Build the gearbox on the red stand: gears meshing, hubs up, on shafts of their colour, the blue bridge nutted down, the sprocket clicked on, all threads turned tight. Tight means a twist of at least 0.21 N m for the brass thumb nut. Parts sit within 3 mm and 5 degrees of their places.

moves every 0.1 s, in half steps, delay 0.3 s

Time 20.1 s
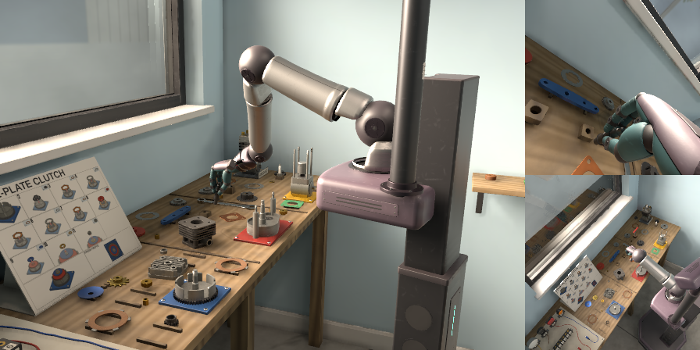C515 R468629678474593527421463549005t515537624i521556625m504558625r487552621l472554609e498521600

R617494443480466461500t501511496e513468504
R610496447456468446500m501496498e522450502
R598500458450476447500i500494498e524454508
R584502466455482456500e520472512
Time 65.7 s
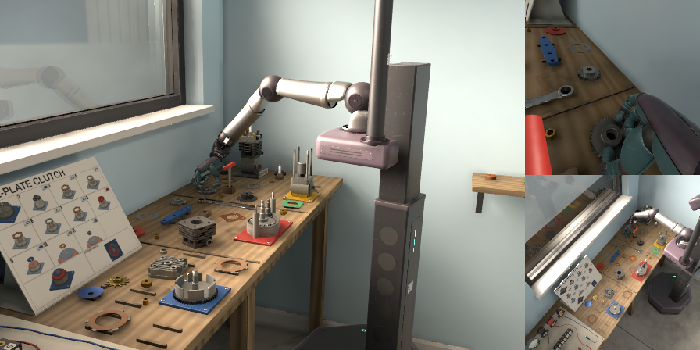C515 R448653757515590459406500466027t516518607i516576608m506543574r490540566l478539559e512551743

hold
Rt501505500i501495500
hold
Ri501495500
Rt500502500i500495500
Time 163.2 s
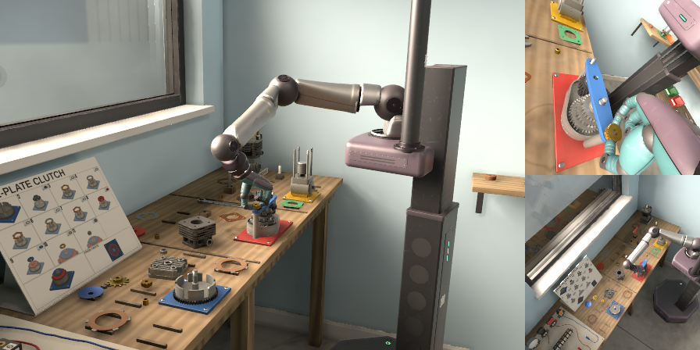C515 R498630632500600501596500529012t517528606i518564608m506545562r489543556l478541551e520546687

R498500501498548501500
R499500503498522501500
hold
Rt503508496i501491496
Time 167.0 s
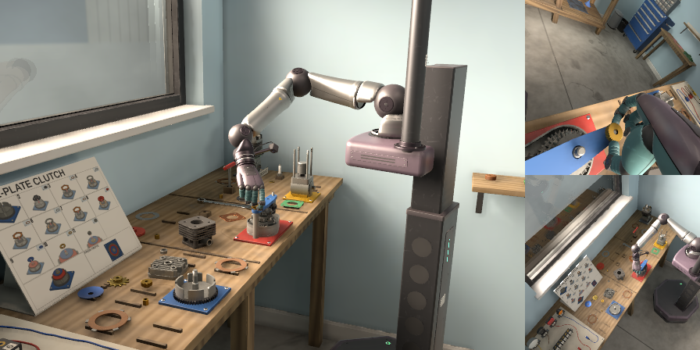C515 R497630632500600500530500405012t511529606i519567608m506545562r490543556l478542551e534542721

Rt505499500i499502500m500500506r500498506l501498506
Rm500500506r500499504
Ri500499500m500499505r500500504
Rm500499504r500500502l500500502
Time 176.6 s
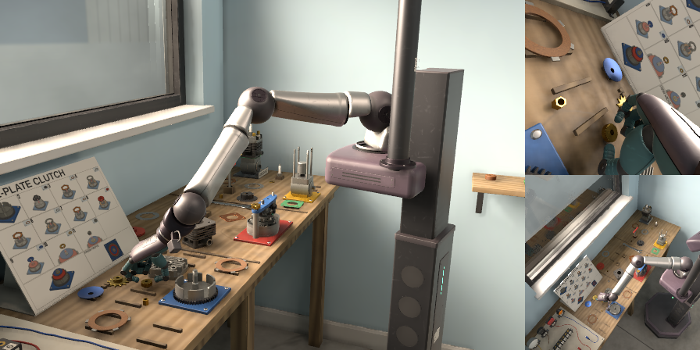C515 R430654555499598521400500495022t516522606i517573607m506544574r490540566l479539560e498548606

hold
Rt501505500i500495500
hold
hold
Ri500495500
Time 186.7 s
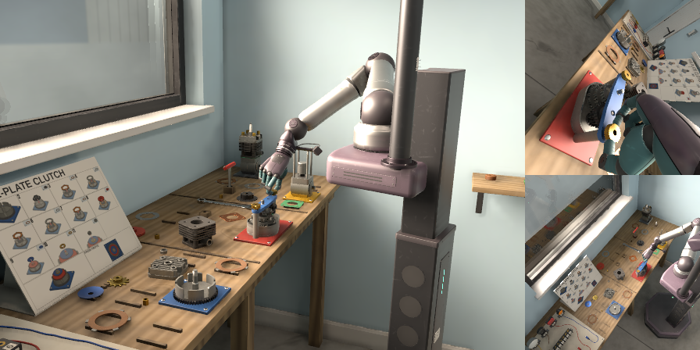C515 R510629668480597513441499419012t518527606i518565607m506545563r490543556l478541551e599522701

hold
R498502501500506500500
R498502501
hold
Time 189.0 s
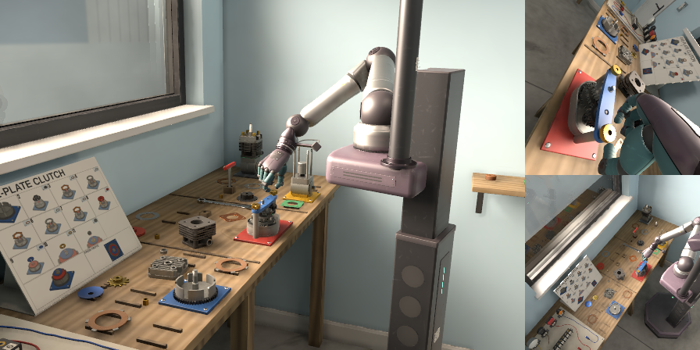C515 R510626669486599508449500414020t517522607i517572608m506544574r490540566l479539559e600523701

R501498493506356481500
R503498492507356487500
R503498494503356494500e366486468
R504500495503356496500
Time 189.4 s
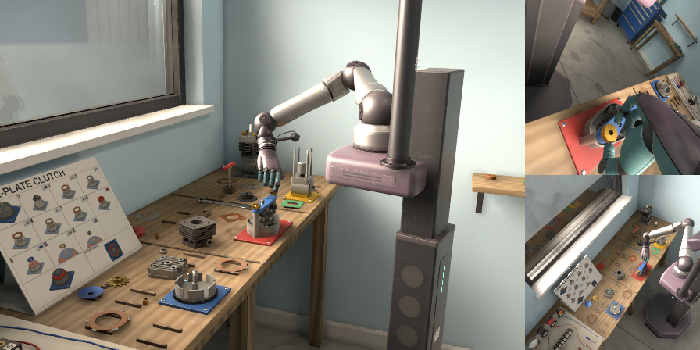C515 R510626668495600499531501405020t517522607i517572608m506544574r490540566l479539560e582535706

R504498495501356497500
R504498495502354499500
R505498497502354499500
R504500500502356499500e460468471
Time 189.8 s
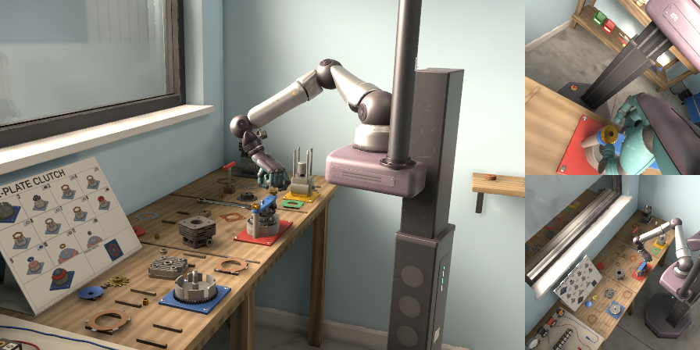C515 R511626667499600500593501463020t517522607i517572608m506544574r490540566l479539560e559533702

R504500500502356499500
R504500500502358499500
R504498500502358499500e512456489
R504498503500358500500
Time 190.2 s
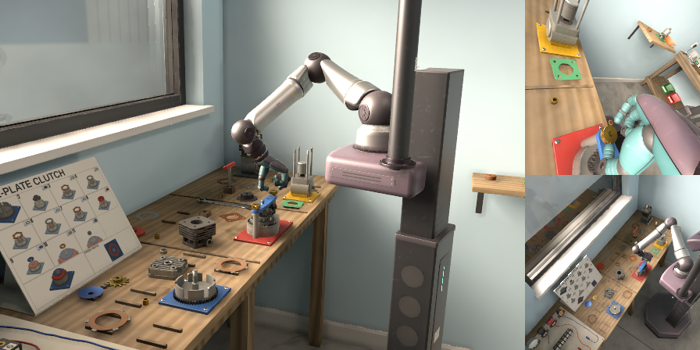C515 R512626667500600500587500549020t517522607i517572608m506544574r490540566l479539560e548527696

R504498503500358500500
R502498504500356500500e578440502
R501498502501356502500
R501498502501358502500e618442502
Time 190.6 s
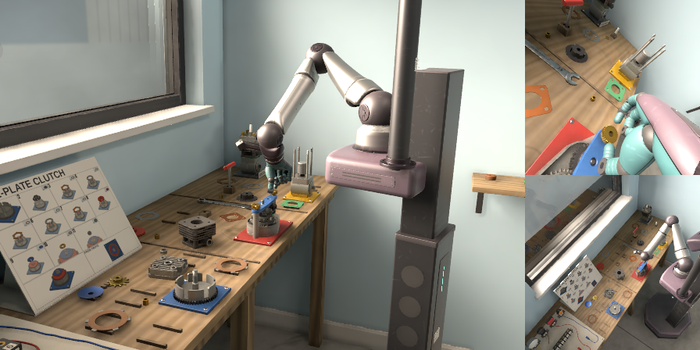C515 R512626668500600500518500598020t517522607i517572608m506544574r490540566l479539560e549520694

R503498501501358502500
R500498500501358502500e627456493
R500498500498356501500
R501498502498356501500
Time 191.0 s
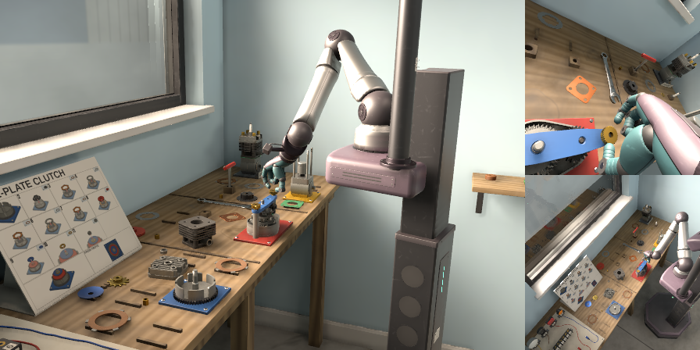C515 R511626668500600500427500569020t517522607i517572608m506544574r490540566l479539560e570507694

R504498503500356500500
R505500504500358500500
R503500505500358500500e509548531
R500500504497358499500
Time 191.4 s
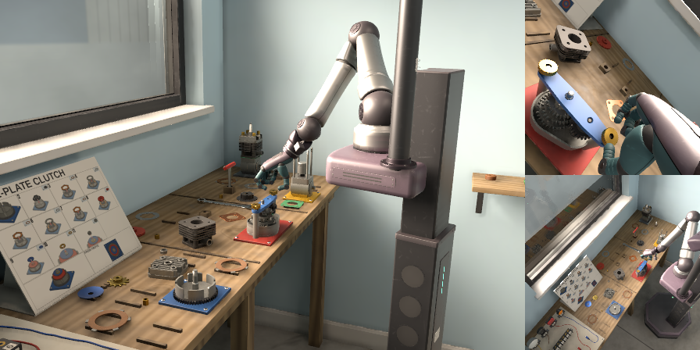C515 R511626668500600500400500498020t517522607i517572608m506544574r490540566l479539560e583502692

R498500501497364499500
R497508499497386499500
R497514499497414499500
R497516499499450498500
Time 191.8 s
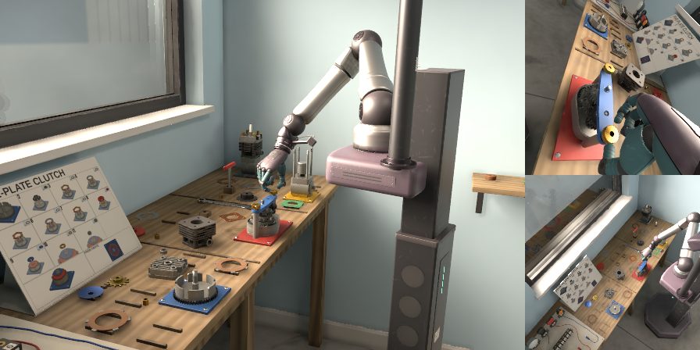C515 R511626668500600501447500415020t517522607i517572608m506544574r490540566l479539560e584512698

R500514500500478500500
hold
hold
hold
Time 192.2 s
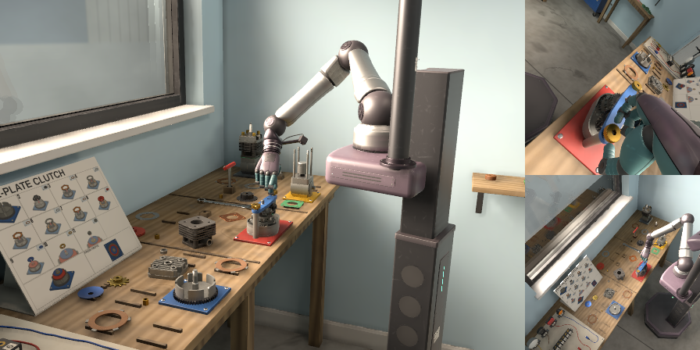C515 R511629668500600500484500401020t517522607i517572608m506544574r490540566l479539560e576518701

hold
R499500498
R496500497
hold
R499498498
hold
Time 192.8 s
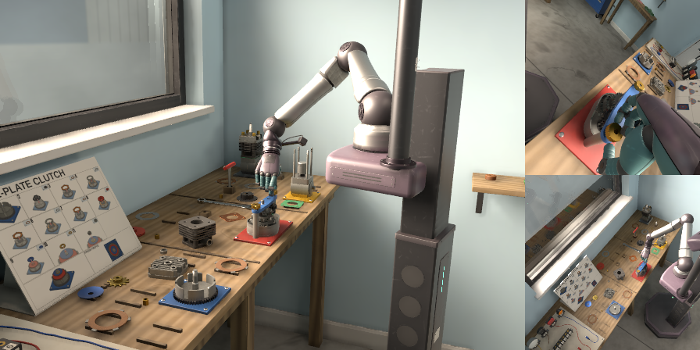C515 R511630668500600500484500401020t517522607i517572608m506544574r490540566l479539560e576518701

hold
Rt501505500i501495500
hold
Ri501495500
Ri500495500
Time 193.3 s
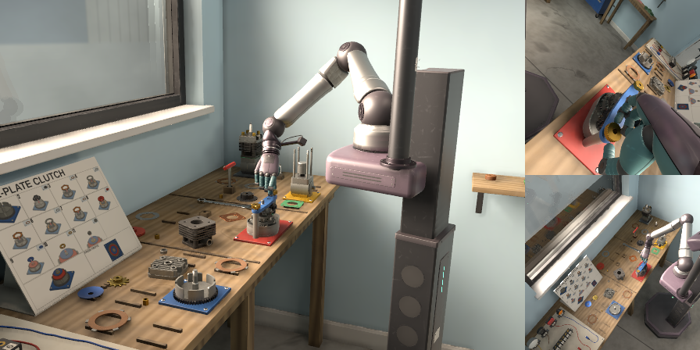C515 R510630668500600500484500401020t517522607i517572608m506544574r490540566l479539560e576519701

Rt500497500i500499500
Rt500501498i501496498m500500499r500500499l500500499
Rt500505497i501493496m500500497r500500497l500500497
Rt501509496i502490495
R502498499500516500500m500500497r500500497
R503498501500544500500t501510498i502489496m500500497r500500497l501501498
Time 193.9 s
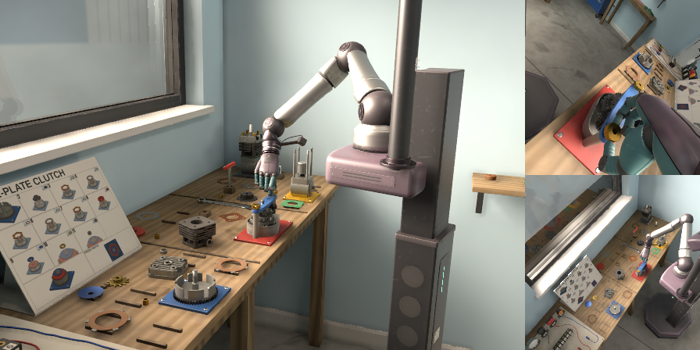C515 R510630668500600500484500401014t517526606i518566608m506544574r490540566l479539559e576519701

R503498501500580500500t501510497m500500497l501501498
R504498500500610500500t501511497i502488496m500500497r500500497l501501498
R504500500500632500500m500500497r500500497l500500498
R504500500500642500500m500500497l500500498
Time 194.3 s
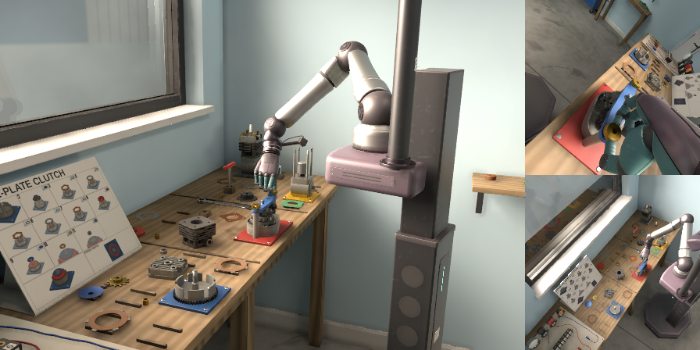C515 R510630668500600500474500403011t517528605i518564607m506544570r490540562l479540556e578518701

R504500500501644502500m500500497r500501497l500500498
R505500497501644502500e484478486
R504500495501644502500t503511495m500501497l500501498
R504500495500644500500e430524512
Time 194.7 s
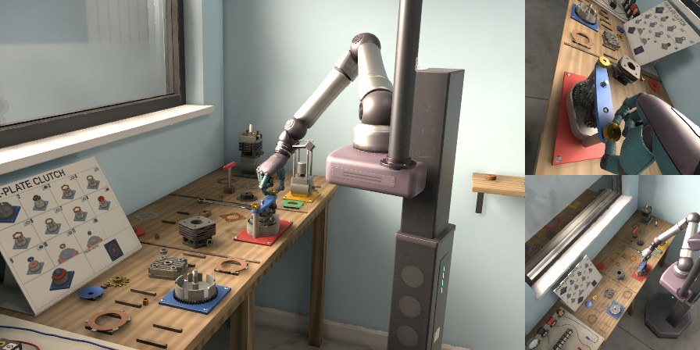C515 R510630669500600500410500456011t516528607i519564608m506544566r490540559l479540553e587508696

R503500494501644497500r500501499e398546517
R503502494501644497500
R501502493503644496500e368574510
R501500493503644496500r499502499
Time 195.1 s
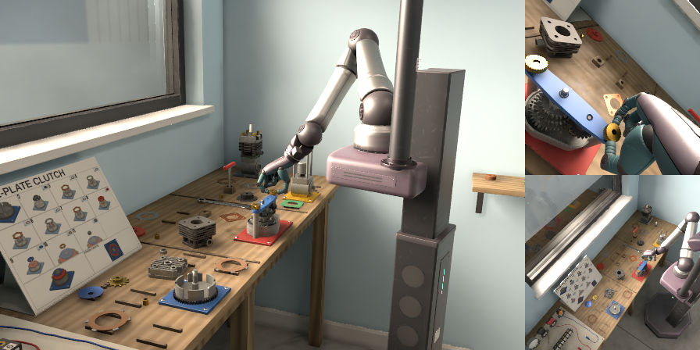C515 R511630669499600499405499531011t516528607i519563608m506545563r490541557l478541551e582508696

R498500492503644496500e389580499
R496500493501644497500e410578495
R496502493501644497500e434576498
R495500494501644497500
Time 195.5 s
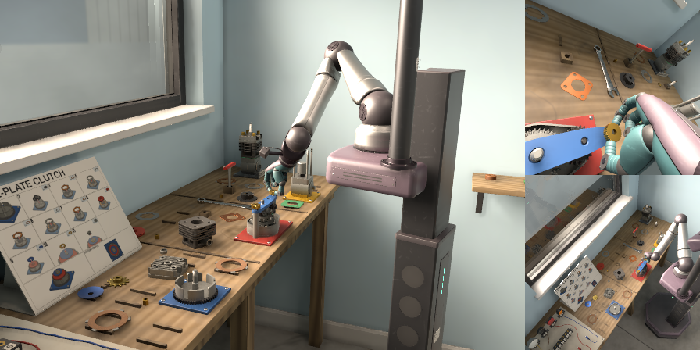C515 R512630668499600499463501593012t516528607i519564608m506545563r490542556l478541551e562520699

R495500494499644498500e464532492
R494500497499644498500
R492500497500646500500
R493500499500646500500
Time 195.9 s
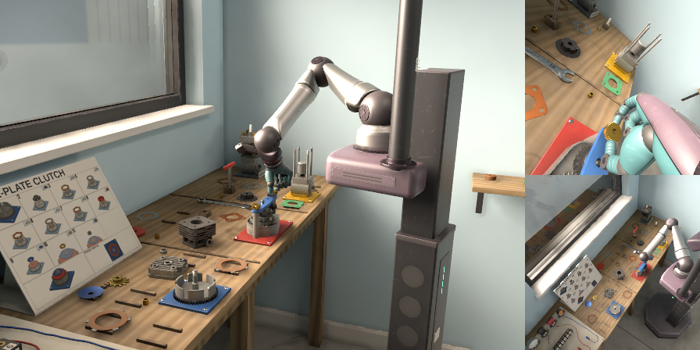C515 R512630667500600500558500582011t516528606i518564608m506545563r489543556l478541551e548534698

R494500501498646501500e551536528
R495500503498644501500
R495500503498644501500
R496500505498644501500e605530533
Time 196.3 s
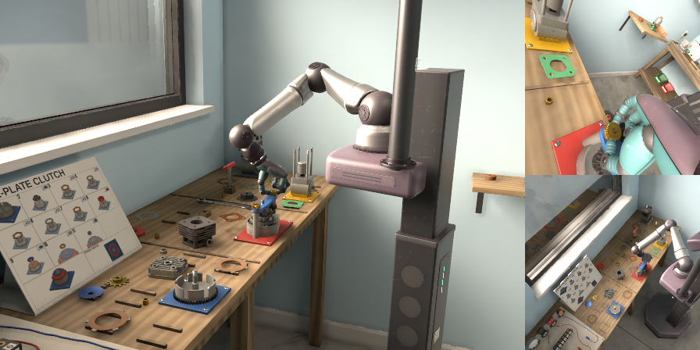C515 R511630667500600501600500507011t516529606i518565608m506545563r489543556l478541551e552538701

R498500505498646501500e619532530
R498500505498646501500
R501500506498646501500
R503500505499646503500e638486500
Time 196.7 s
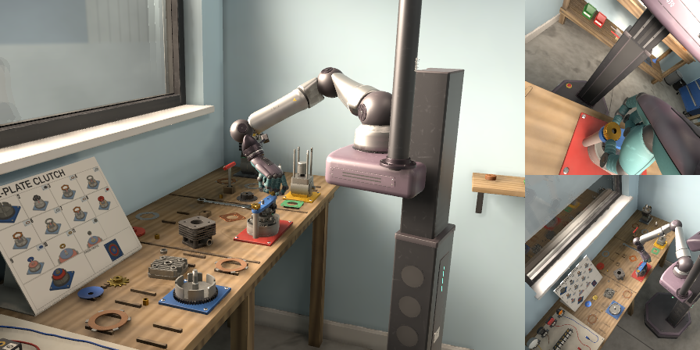C515 R510630667500600501577500436011t517529606i519565608m506545563r489543556l478541551e563541705

R503500505499632503500t503510496i501488494
R504500503499608503500
R503500501498574501500
R502500499498540501500
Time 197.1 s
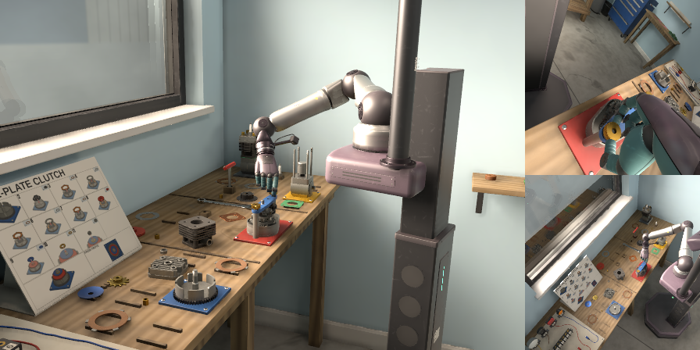C515 R510630668500600500499500400011t517529606i519565608m506545563r489543556l478541551e586542708

hold
R504500498501504502500
hold
hold
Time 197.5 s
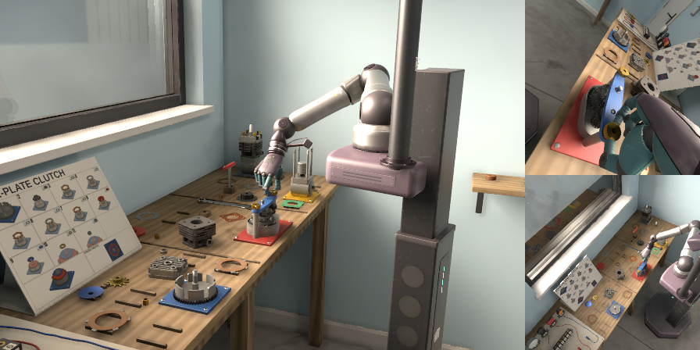C515 R510630668500600500450500414011t518529606i517564608m506545563r489543556l478541551e598537706

Rt501505498i501494498
Rt501500500i500499500
Rt500498500i500502500
Rt500495500i500503499
R501500497t499493500i499506499m500499503r500499502l500499502
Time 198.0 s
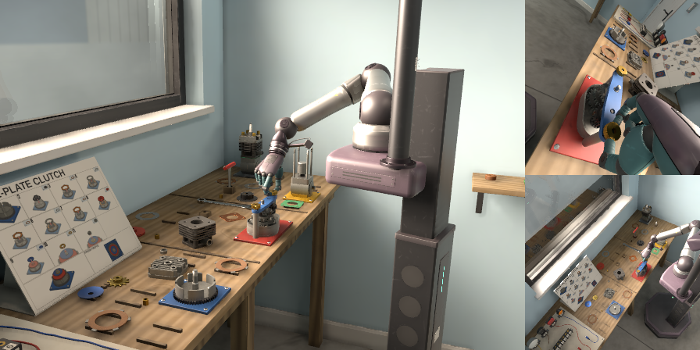C515 R510630668500600500448500415012t518528606i517565608m506545563r489543556l478541551e598536706

Rt498493500i499506499m500499507r501497503l501497503
Rt499498500i500504500m500498507r500499505l501498505
Ri500501500m500499507r500499503
R500496500i500499500m500500505r500501505
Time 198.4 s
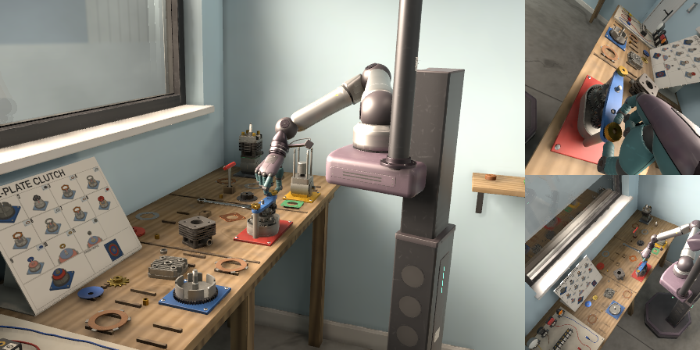C515 R510630668500600500448500415021t517521606i517571607m506544566r490542558l478540553e598536706

R502492499t500501500r500499505l500500502
R501486497500484500500m500501502
R501480497500456500500r500499503l500500502
R498480496500420500500
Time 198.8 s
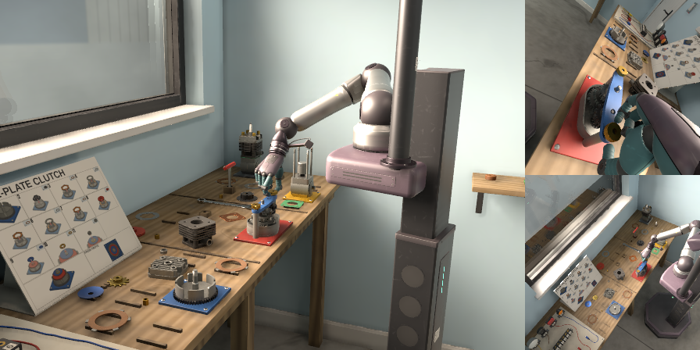C515 R510630668500600500448500415021t517522606i517572607m506543573r490541563l479539556e598536706

R500488496500390500500l501500502
R501494493502370499500
R501498493502360499500e367524500
R501500493501356497500
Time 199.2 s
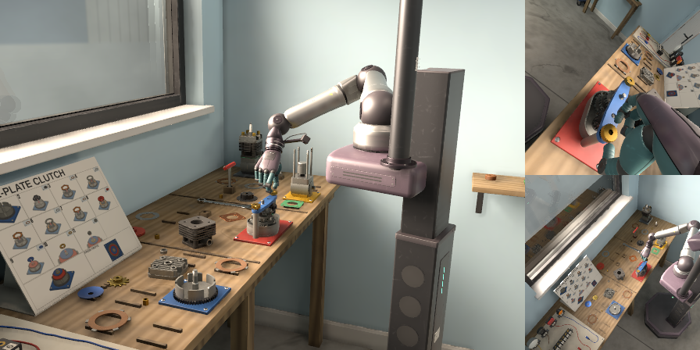C515 R510627668499600500486500401021t517522606i517572607m506544574r490540566l478539559e590539707

R503500494501356497500
R504498495501356497500
R505498497502356499500e402486472
R505498497502356499500
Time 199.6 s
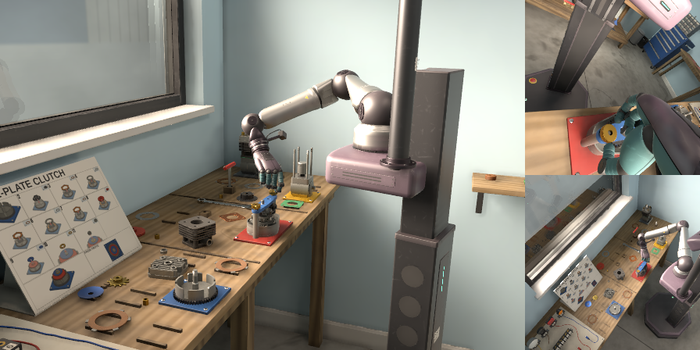C515 R510627667499600500558500418020t517522606i517572607m506544574r490540566l479539559e574542707

R504500498502356499500e424450463
R504500500502356499500
R505498502502356499500
R505498502502356499500
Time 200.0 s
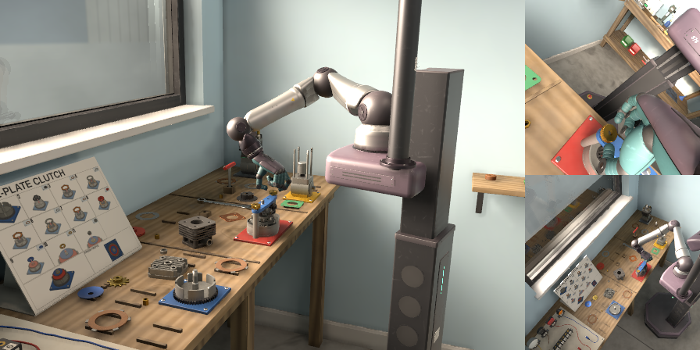C515 R511627667499600499600501504021t517522606i517572607m506544574r490540566l479539559e553538701

R505498502502356499500
R504498503500356500500e523446492
R504498503500358500500
R504498503501358502500e567442503
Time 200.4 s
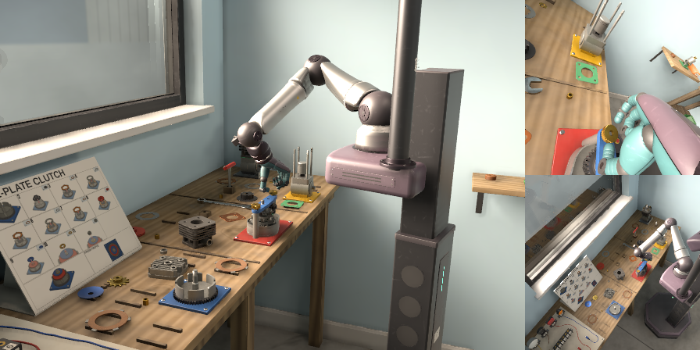C515 R511627668500600500560500580021t517522606i517572607m506544574r490540566l479539559e548527696

R503498501501358502500
R501498502500358500500e612438503
R501498502500358500500
R501498502501356502500
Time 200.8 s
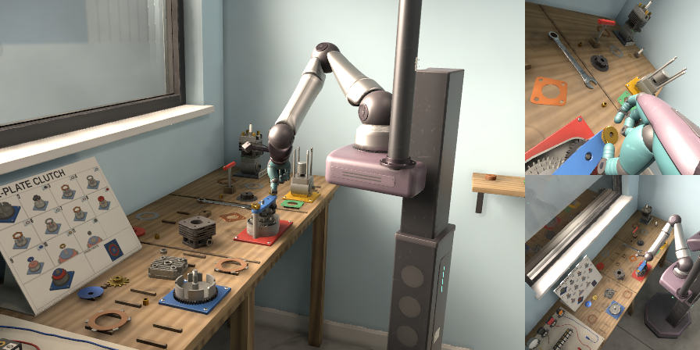C515 R511627668500600500487500599021t517522606i517572607m506544574r490540566l479539559e554519696

R501498502499356503500e621452485
R501498502498356501500
R501498502498358501500
R501498502498358501500
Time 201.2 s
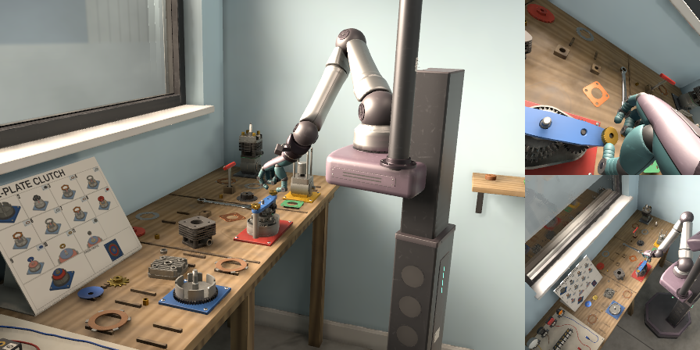C515 R511627668500600500410500543021t517522606i517572607m506544574r490540566l479539559e578506694

R502500504500358500500e518534522
R502500504500358500500
R499498503498358501500e459552530
R499502503497372499500
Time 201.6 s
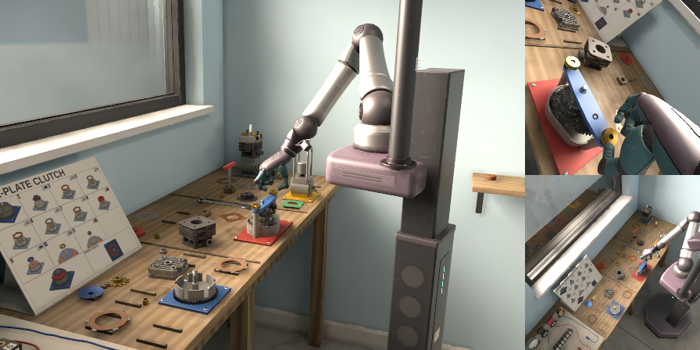C515 R510626668500600500405500468021t517522606i517572607m506544574r490540566l479539559e587504694

R498510501497394499500
R497516499499428498500
R499518498
R499512498500488500500
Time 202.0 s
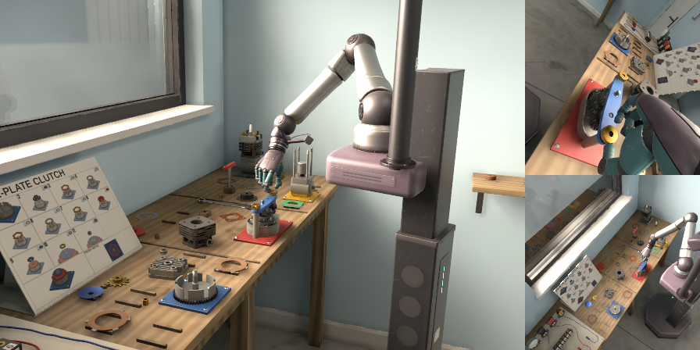C515 R511627668500600500461500408021t517522606i517572607m506544574r490540566l479539559e582512698

hold
R500500500500500500500
hold
hold
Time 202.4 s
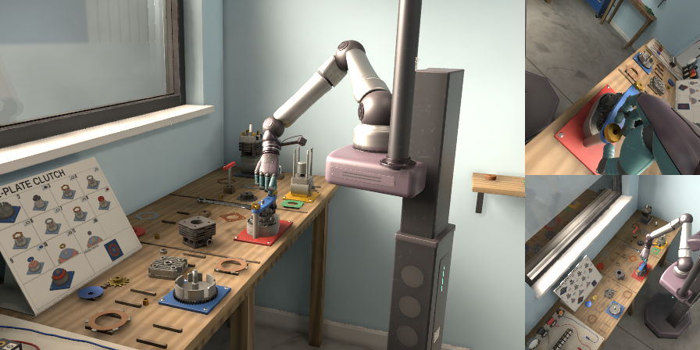C515 R510630668500600500484500401021t517522606i517572607m506544574r490540566l479539559e575517700

Rt500505500i500495500
hold
hold
Ri500495500
